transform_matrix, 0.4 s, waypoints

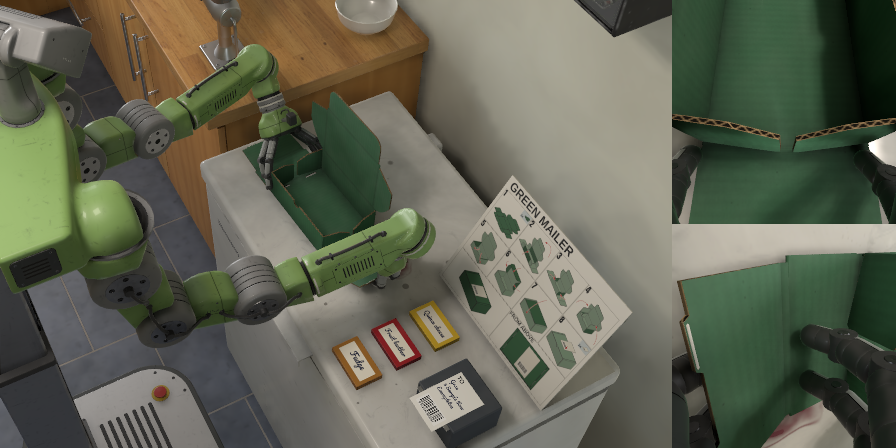R 590 -138 24, -3 44 -90, -6 90 44, 27, tips 19 -24 146, 18 19 146, -18 18 147, -18 -19 147. L 569 160 26, 3 -69 -73, -100 -6 2, 126, tips 18 79 145, 18 -77 145, -18 -69 147, -18 60 145. Base. Camera -55 -1093 1623, 31 53 -79, 88 -48 2
right matrix: -0.997 -0.065 -0.032 0.590 -0.072 0.896 0.439 -0.138 0.001 0.440 -0.898 0.024; gripper: 0.027; thumb: 0.019 -0.024 0.146; index: 0.018 0.019 0.146; middle: -0.018 0.018 0.147; ring: -0.018 -0.019 0.147
left matrix: 0.055 -0.998 0.030 0.569 -0.724 -0.061 -0.688 0.160 0.688 0.016 -0.725 0.026; gripper: 0.126; thumb: 0.018 0.079 0.145; index: 0.018 -0.077 0.145; middle: -0.018 -0.069 0.147; ring: -0.018 0.060 0.145
base: 0.000 0.000 0.000

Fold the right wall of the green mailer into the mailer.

right matrix: -0.997 -0.070 -0.008 0.591 -0.071 0.988 0.137 -0.134 -0.001 0.138 -0.990 0.016; gripper: 0.000; thumb: 0.019 0.000 0.136; index: 0.018 -0.015 0.129; middle: -0.018 -0.016 0.128; ring: -0.018 0.015 0.129
left matrix: 0.042 -0.998 0.040 0.568 -0.721 -0.058 -0.691 0.158 0.692 0.000 -0.722 0.014; gripper: 0.125; thumb: 0.019 0.069 0.149; index: 0.018 -0.073 0.146; middle: -0.018 -0.067 0.147; ring: -0.018 0.060 0.146
